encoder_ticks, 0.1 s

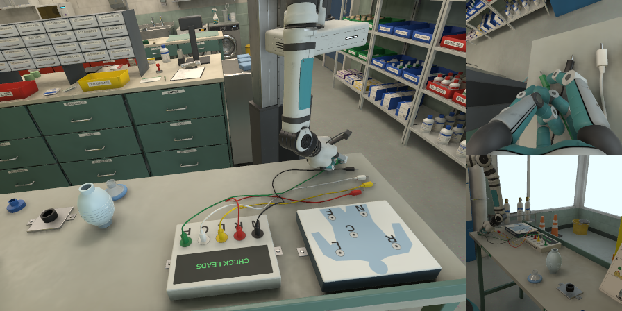R joints 37 71 100 37 57 7, 381 -82 865, -15 75 -64, 13 -63 -77, 23, tips 0 32 90, 20 -6 147, -3 -11 125, 8 -13 107, -20 -6 146. Torso joints 877. Base. Camera 933 -630 1381, -79 27 -54, 38 92 -10
2468,2859,3183,2472,2695,2124,23,0,32,90,20,-6,147,-3,-11,125,8,-13,107,-20,-6,146,877,0,0,2048

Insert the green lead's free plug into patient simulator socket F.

2462,2879,3176,2485,2682,2115,29,0,28,100,19,-6,147,-11,-15,115,12,-17,93,-20,-6,146,877,0,0,2048
